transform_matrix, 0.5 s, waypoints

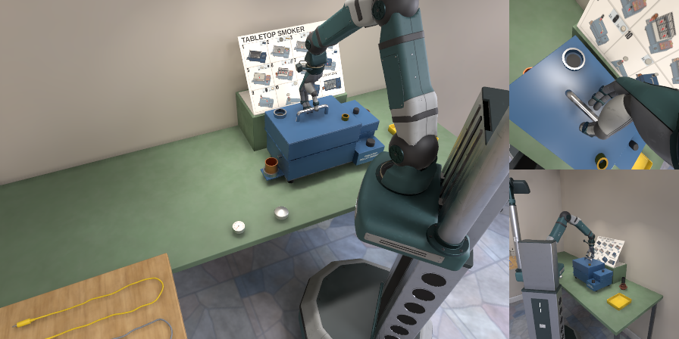R 399 -282 255, -45 40 -80, 60 -53 -60, 38, tips 16 21 124, 23 73 125, 7 73 125. Base. Camera 144 760 960, 31 -65 -69, -91 -41 -3
matrix: 0.659 0.601 -0.452 0.399 0.752 -0.527 0.396 -0.282 0.000 -0.601 -0.799 0.255; gripper: 0.038; thumb: 0.016 0.021 0.124; index: 0.023 0.073 0.125; middle: 0.007 0.073 0.125
base: 0.000 0.000 0.000

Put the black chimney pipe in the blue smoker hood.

matrix: 0.659 0.601 -0.452 0.399 0.752 -0.527 0.396 -0.281 0.000 -0.601 -0.799 0.278; gripper: 0.052; thumb: 0.016 0.013 0.124; index: 0.023 0.081 0.125; middle: 0.007 0.081 0.125
